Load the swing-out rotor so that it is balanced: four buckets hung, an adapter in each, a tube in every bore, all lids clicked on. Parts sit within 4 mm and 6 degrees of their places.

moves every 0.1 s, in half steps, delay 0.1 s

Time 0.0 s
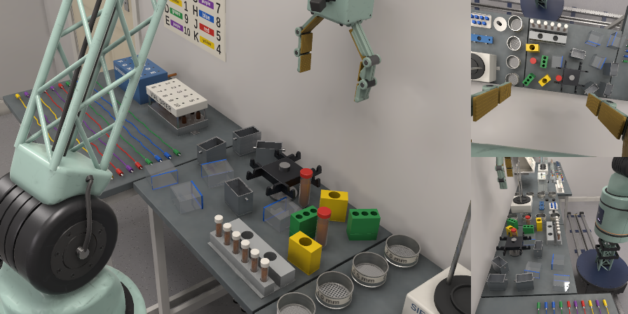C533 R556633532500600500443500582176e492482458

hold
R496514507
R489536517
R484564525
R479586530500500500460
R478600531500500500460
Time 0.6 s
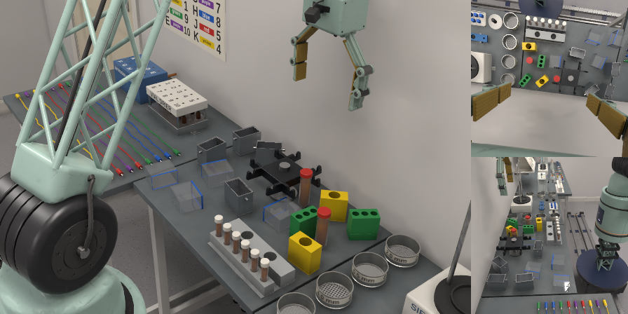C533 R554642536500600500443500583173e494485462

R478604531501500498460
R482604524503500499460
R485606519503500499460
R491608511503500499460
R496608507503500499460
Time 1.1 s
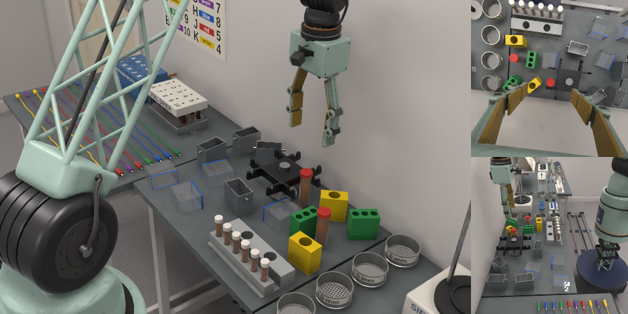C533 R549669542500600499444501583103e500497477

R500598500503500499460
R501582498503500499464
R500552500
R500522500
hold
